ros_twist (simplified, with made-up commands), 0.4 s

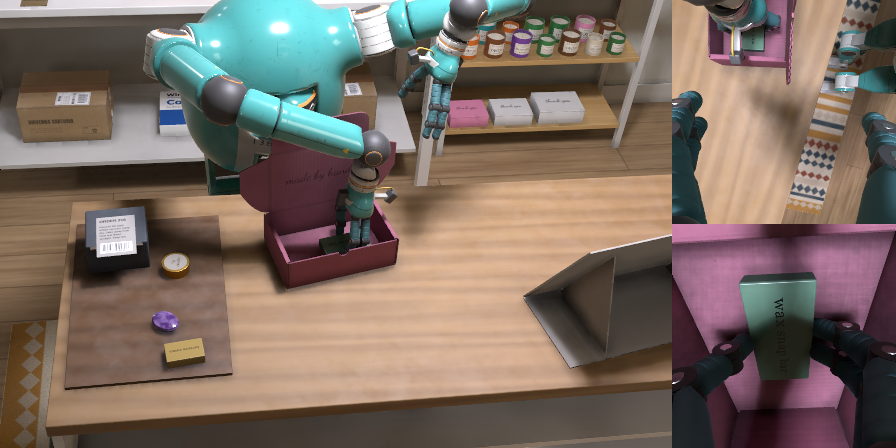R 488 52 26, 1 -18 -98, 100 6 0, 45, tips 0 -33 146, 12 29 147, -12 29 146. L 400 219 268, 3 -35 -94, -100 -5 -1, 126, tips 0 75 145, 12 -74 147, -12 -74 147. Base. Camera 1855 -446 1373, -70 24 -67, 29 96 5

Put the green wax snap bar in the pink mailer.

right_twist: {linear: {x: -0.001, y: 0.000, z: 0.006}, angular: {x: 0.00, y: 0.00, z: 0.00}}
right_gripper: {position: 0.050}
right_thumb: {thumb_x: 0.000, thumb_y: -0.037, thumb_z: 0.006}
right_index: {index_x: 0.000, index_y: 0.032, index_z: 0.005}
right_middle: {middle_x: 0.000, middle_y: 0.030, middle_z: 0.005}
left_twist: {linear: {x: 0.000, y: 0.000, z: 0.000}, angular: {x: 0.00, y: 0.00, z: 0.00}}
left_gripper: {position: 0.126}
left_thumb: {thumb_x: 0.000, thumb_y: 0.000, thumb_z: 0.000}
left_index: {index_x: 0.000, index_y: 0.000, index_z: 0.000}
left_middle: {middle_x: 0.000, middle_y: 0.000, middle_z: 0.000}
cmd_vel: {linear: {x: 0.000, y: 0.000}, angular: {z: 0.000}}
